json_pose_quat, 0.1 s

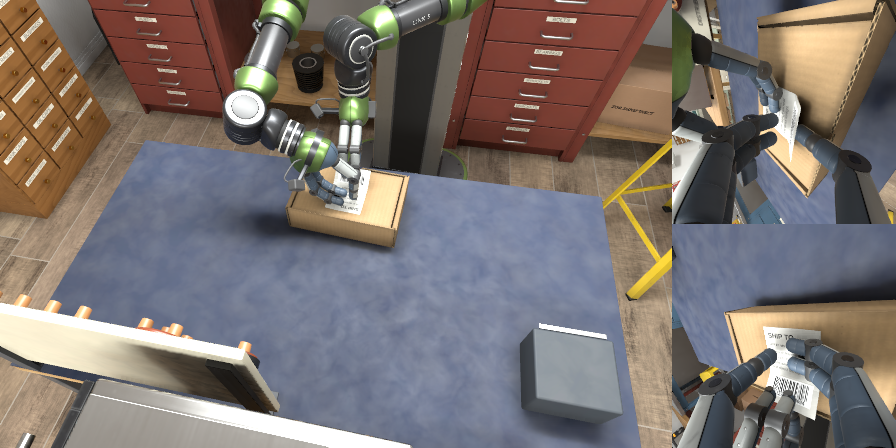R 571 -51 83, 1 50 -87, 0 -87 -50, 10, tips 0 -16 145, 12 11 145, -12 10 145. L 516 -50 94, 73 14 -67, -68 0 -74, 16, tips 0 18 145, 12 -15 146, -12 -14 146. Base. Camera 1080 101 764, -53 -18 -83, -27 96 -4
{"right": {"position": [0.571, -0.051, 0.083], "rotation": [0.259, -0.966, 0.003, -0.003], "gripper": 0.010, "thumb": [0.000, -0.016, 0.145], "index": [0.012, 0.011, 0.145], "middle": [-0.012, 0.010, 0.145]}, "left": {"position": [0.516, -0.050, 0.094], "rotation": [0.329, -0.667, 0.624, -0.239], "gripper": 0.016, "thumb": [0.000, 0.018, 0.145], "index": [0.012, -0.015, 0.146], "middle": [-0.012, -0.014, 0.146]}, "base": [0.000, 0.000, 0.000]}

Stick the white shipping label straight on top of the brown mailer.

{"right": {"position": [0.569, -0.050, 0.076], "rotation": [0.259, -0.966, 0.003, 0.001], "gripper": 0.025, "thumb": [0.000, -0.017, 0.145], "index": [0.012, 0.024, 0.150], "middle": [-0.012, 0.027, 0.150]}, "left": {"position": [0.515, -0.049, 0.094], "rotation": [0.328, -0.667, 0.625, -0.239], "gripper": 0.017, "middle": [-0.012, -0.015, 0.146]}}
